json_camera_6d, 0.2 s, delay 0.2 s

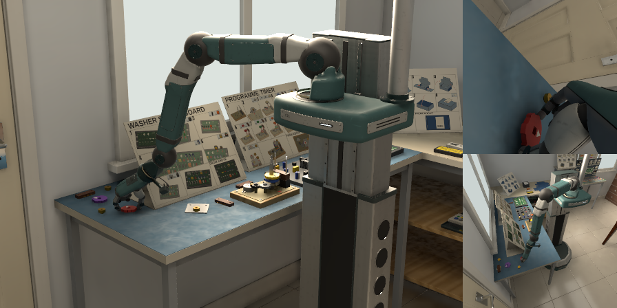R -331 171 2191, -9 71 70, -98 6 -19, 31, tips 15 14 124, 15 77 125, 6 43 70. Base. Camera 1625, -1 -95 -31
{"arm": {"position": [-0.331, 0.171, 2.191], "rotation": [0.177, 0.699, -0.693, -0.980, 0.061, -0.189], "gripper": 0.031, "thumb": [0.015, 0.014, 0.124], "index": [0.015, 0.077, 0.125], "middle": [0.006, 0.043, 0.070]}, "base": [0.000, 0.000, 0.000]}

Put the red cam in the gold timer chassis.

{"arm": {"position": [-0.331, 0.171, 2.192], "rotation": [-0.083, 0.503, -0.860, -0.996, -0.028, 0.080], "gripper": 0.016, "thumb": [0.015, 0.018, 0.124], "index": [0.015, 0.074, 0.125], "middle": [0.006, 0.043, 0.071]}, "base": [0.000, 0.000, 0.000]}
